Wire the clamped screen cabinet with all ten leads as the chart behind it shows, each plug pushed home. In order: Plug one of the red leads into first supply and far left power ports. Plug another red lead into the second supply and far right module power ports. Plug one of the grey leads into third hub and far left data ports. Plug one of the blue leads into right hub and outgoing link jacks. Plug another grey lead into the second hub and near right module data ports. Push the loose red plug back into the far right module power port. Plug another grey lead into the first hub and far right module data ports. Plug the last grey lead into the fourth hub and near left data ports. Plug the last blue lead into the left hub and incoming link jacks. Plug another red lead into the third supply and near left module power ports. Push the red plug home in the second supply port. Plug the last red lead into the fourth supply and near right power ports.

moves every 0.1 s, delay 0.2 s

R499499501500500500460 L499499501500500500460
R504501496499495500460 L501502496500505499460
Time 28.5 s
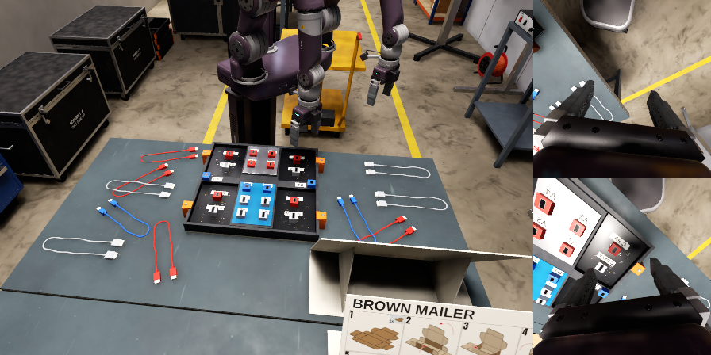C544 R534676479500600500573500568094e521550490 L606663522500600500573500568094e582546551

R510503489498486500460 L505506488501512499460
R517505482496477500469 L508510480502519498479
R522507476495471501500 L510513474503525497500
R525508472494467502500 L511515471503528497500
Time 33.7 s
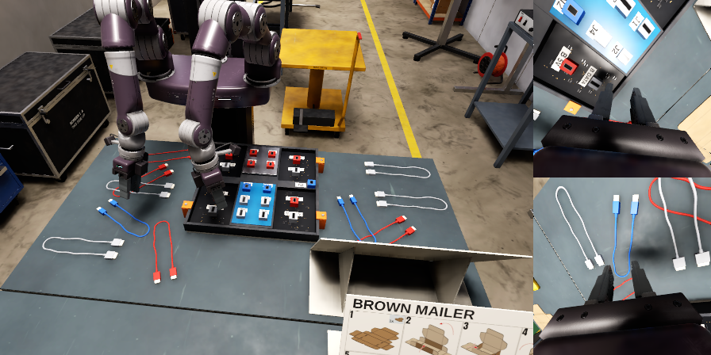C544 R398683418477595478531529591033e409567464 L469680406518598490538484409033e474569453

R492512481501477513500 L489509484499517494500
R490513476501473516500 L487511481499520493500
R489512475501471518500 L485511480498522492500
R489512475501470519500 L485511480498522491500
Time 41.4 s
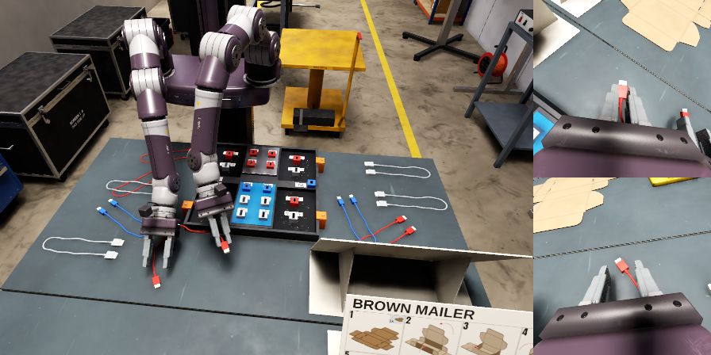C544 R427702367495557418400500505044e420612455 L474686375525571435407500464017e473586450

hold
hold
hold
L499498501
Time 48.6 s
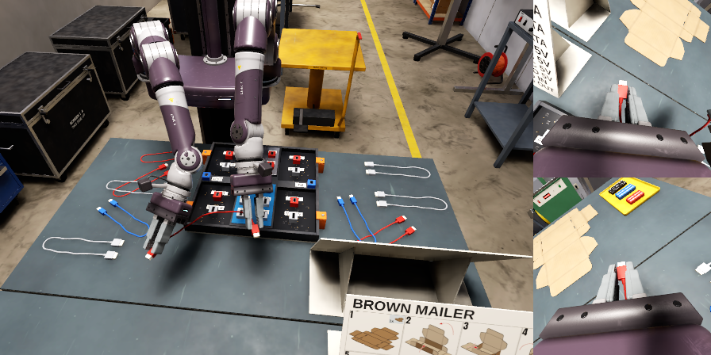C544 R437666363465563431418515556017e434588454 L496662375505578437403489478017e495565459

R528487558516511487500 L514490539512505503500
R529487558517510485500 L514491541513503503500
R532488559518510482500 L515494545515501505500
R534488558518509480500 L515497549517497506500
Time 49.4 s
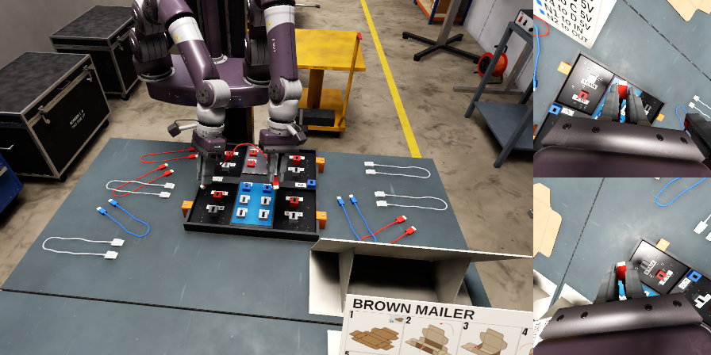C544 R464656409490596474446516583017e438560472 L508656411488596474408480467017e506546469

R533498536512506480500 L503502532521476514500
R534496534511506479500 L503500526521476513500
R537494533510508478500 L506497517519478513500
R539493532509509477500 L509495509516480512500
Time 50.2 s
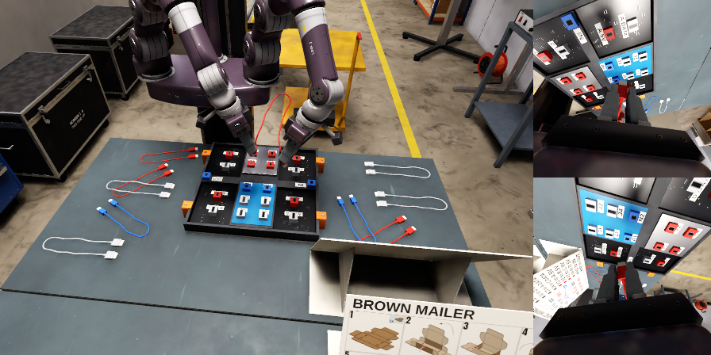C544 R495653437545589497477515596017e437554480 L516653425457590506454484413017e520551466

R520529530507511489500 L512531496508488511500
R512540534507511493500 L510543501509488511500
R505546536507511496500 L508552505510488511500
R500546535506511499500 L507554507509488510500
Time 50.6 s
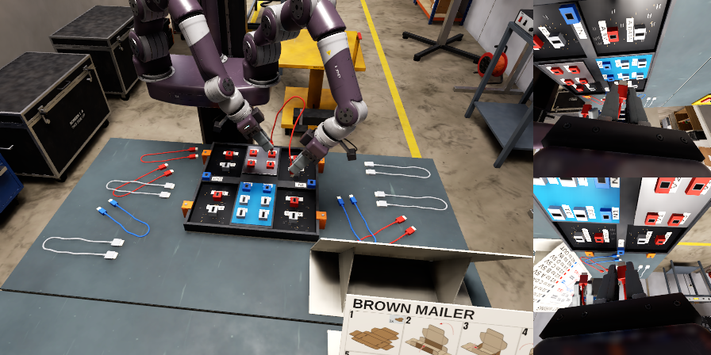C544 R504665450558582497495508600017e441562483 L521665423441580509472491404017e531566458

R497539531505510500500e512525508 L505547507506490507500
R495530524503507500500 L503536506504492505500
R495518515501504500500 L501522504502495503500
R497508508501502500500 L500510503501497501500
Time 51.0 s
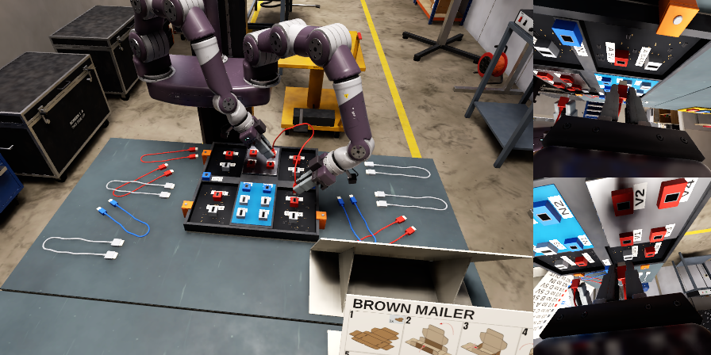C544 R504682462558582495508501600017e446572486 L524685425430571508487499401017e541586453

R498502504 L500503502
hold
hold
hold
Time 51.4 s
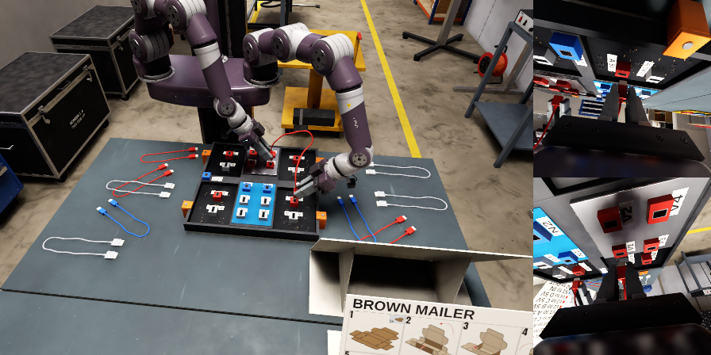C544 R503684464557582494510500599017e446574487 L524688425429571507490500401017e542589453

hold
hold
hold
L498499501
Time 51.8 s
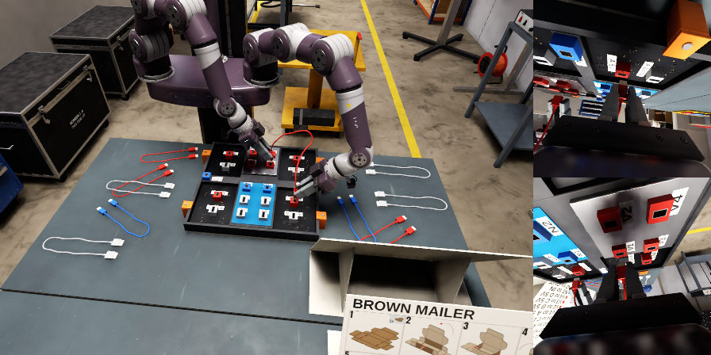C544 R503684464557582494510500599017e446574487 L524688425430571507490500401017e542589453

R499500501
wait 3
R498500501 L499499502
R498502500499500501500 L499501502
R498504500 L499502502
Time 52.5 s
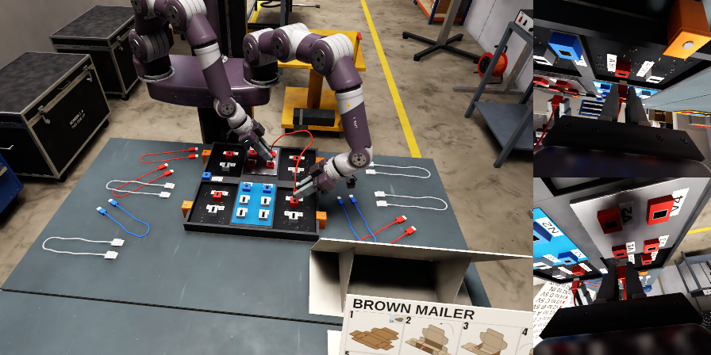C544 R503684464557582494510500599017e446574487 L524688425430571507490500401017e542589453

R498505501500500501500 L500503503500500501500
R497505501500500501500 L500503503
R497505501 L499503502
R498504501 L499503502501500500500
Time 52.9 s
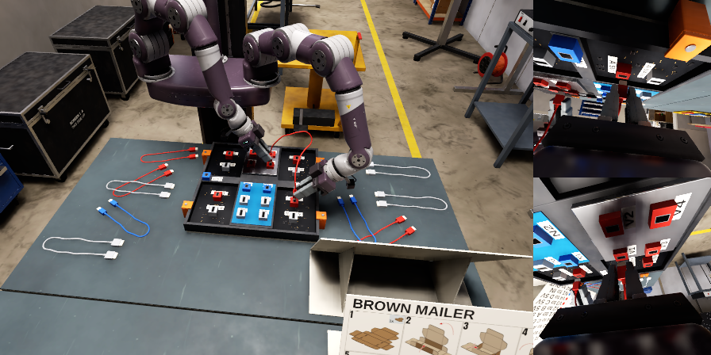C544 R502686464556583494510500599017e447576487 L524689426429570507490500401017e543590453

R499504501 L499503501
R499503501 L499503501
R499502501 L499502501
R498504501 L499503501
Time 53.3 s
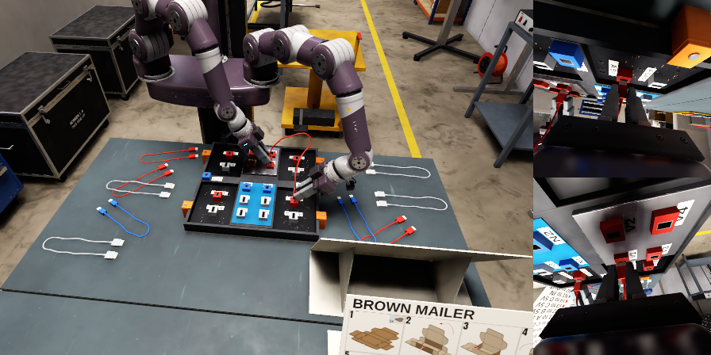C544 R502688464556583494510500600017e447577486 L524691426429570508490501401017e543592453

L499503501
R499504501
hold
hold
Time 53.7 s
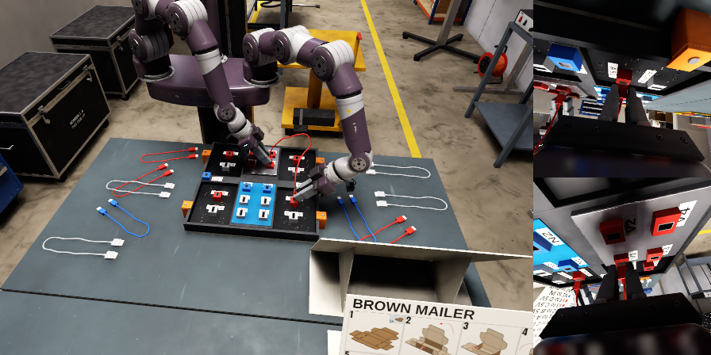C544 R502689464557582494510501600017e447578486 L524692426428569508490501401017e543593453

hold
R498504500 L498503501
R498505500 L498504501
R498506500 L498505501
R498506500 L498505501
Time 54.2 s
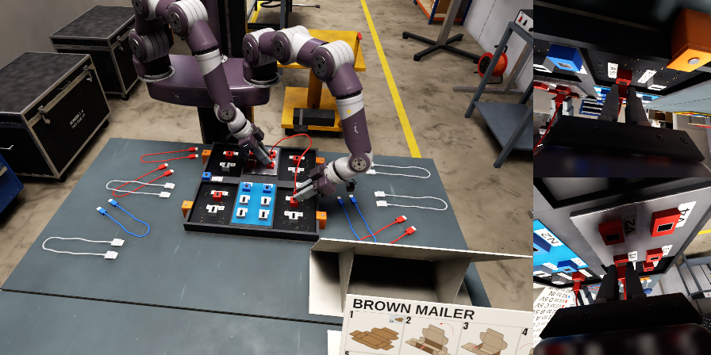C544 R502689464557582494510500600017e447579486 L524692426428569508490501401017e543594453

R499507500 L498506501
R499507500 L498507501
R499508500 L498507501
R499509500 L498507501
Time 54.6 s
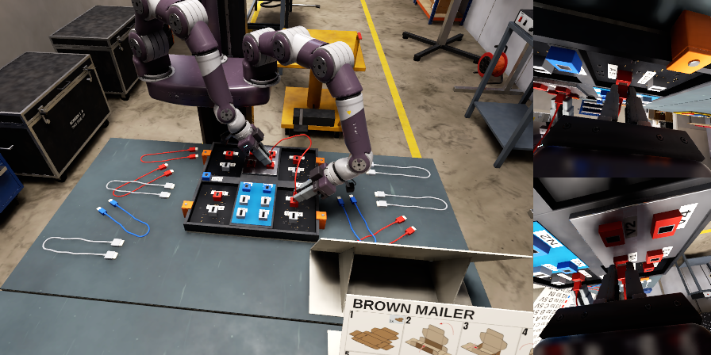C544 R502690464557582494510501600017e447579486 L524693426428569507490500401017e544595452

R498506500
R499500500 L499500500500500499500
R499500500500500501500
hold
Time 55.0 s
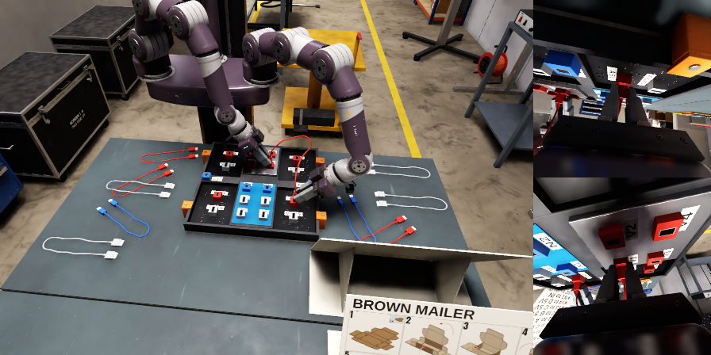C544 R502691464557582494510500600017e447580486 L524693426428569508490500401017e544595452

hold
hold
hold
R498500500500500501500 L499500501
L498501501500500499500
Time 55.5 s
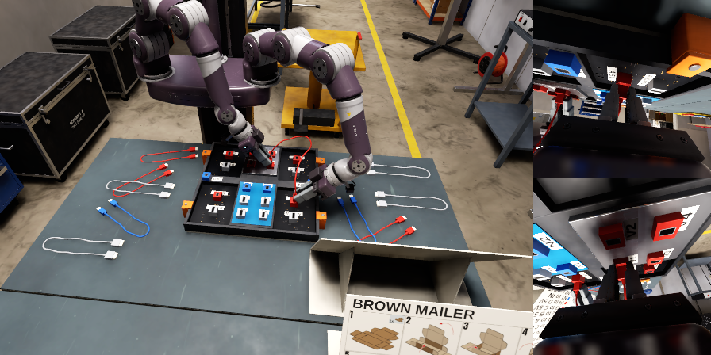C544 R502691464556582494510500600017e447580486 L524693426428569508490501401017e544595452

L499503501
L499504501
hold
hold
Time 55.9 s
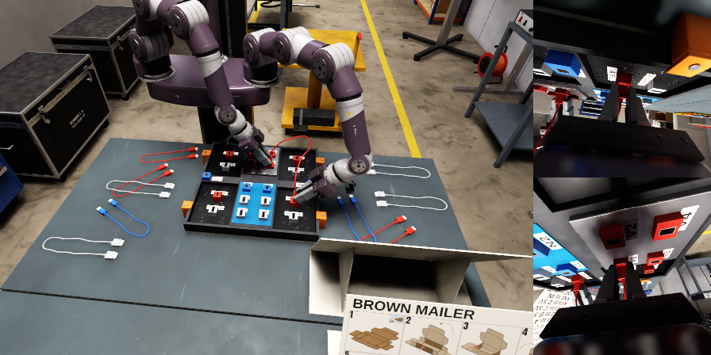C544 R502691464556583495509500600017e447580486 L524693426428569508490500401017e544595452

L498502501
R498500500500500501513 L498500501500500499513
L498499501
R499499500
hold
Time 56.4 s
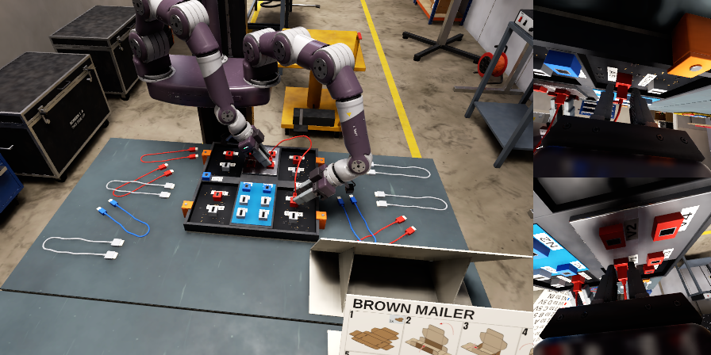C544 R502691464556583495509500600030e447579486 L524694426428569508490500401030e543595452

R499497502 L500498501
R496492502 L505493501
R492487502 L509487500
R489481502 L512482500
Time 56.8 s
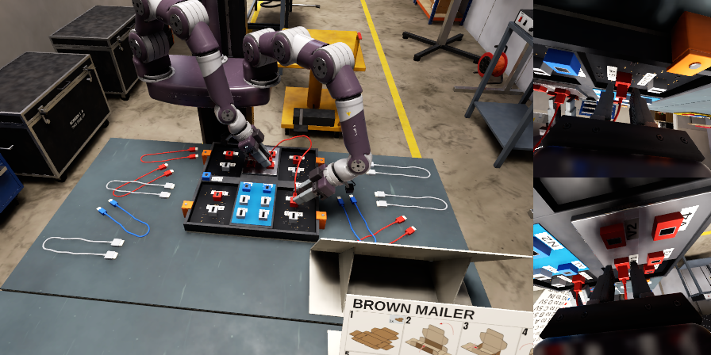C544 R502689464556583495510500600030e447578486 L525693426429570508490500401030e544594453

R488478502500500500504 L515479498499500499504
R490482500501502499500 L517480490496500496500
R494487497503505498500 L519482480492501491500
R496487495505507496500 L521478469488503487500
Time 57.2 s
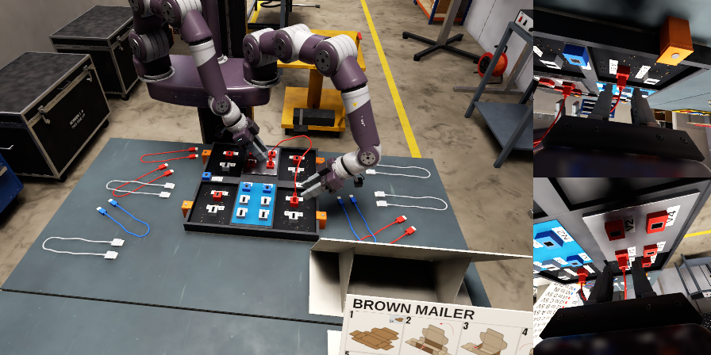C544 R497681464556583494511500599034e442571488 L532685424430572506490498401034e545589455

R496484495507508494500 L519472460485504484500
R497482498508508494500 L503470458485506485500
R499482501509508494500 L485470459486508488500
R500484503510507495500 L475470460487507490500
